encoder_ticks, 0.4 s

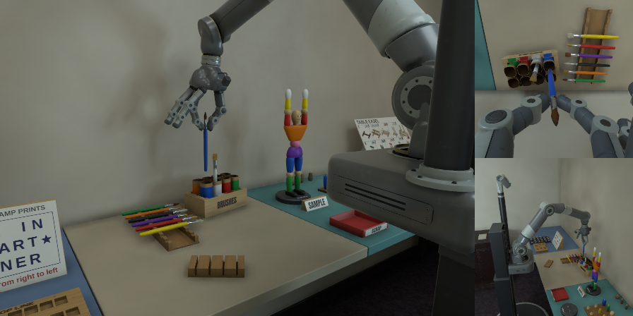R joints -9 32 11 82 -22 71 -97, 668 197 300, 8 9 -99, -12 99 8, 6, tips 0 -17 176, 30 110 168, 0 13 178, -30 109 168. Torso joints 746. Base. Camera -312 593 403, 87 -45 -20, -46 -89 0
1947,2414,2172,2986,1793,2854,942,6,0,-17,176,30,110,168,0,13,178,-30,109,168,746,0,0,2048

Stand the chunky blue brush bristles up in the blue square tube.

1887,2410,2105,3001,1809,2824,1226,0,0,-13,174,30,109,168,0,6,176,-30,109,168,746,0,0,2048
